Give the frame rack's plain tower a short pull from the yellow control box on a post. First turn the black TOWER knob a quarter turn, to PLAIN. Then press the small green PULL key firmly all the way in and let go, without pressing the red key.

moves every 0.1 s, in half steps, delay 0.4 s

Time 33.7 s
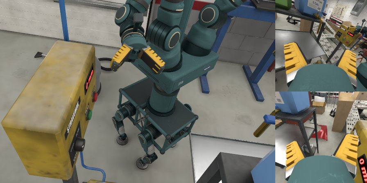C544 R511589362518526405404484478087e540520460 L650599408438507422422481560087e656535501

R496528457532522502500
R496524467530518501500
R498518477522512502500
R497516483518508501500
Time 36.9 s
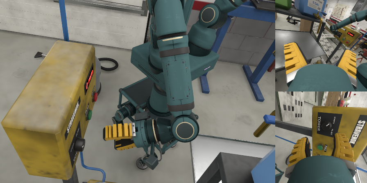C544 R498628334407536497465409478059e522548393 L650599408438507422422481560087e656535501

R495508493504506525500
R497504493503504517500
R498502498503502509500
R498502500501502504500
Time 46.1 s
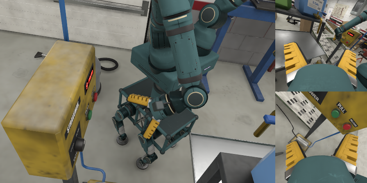C544 R514633359420559492451443566087e520539404 L650599408438507422422481560087e656535501

done
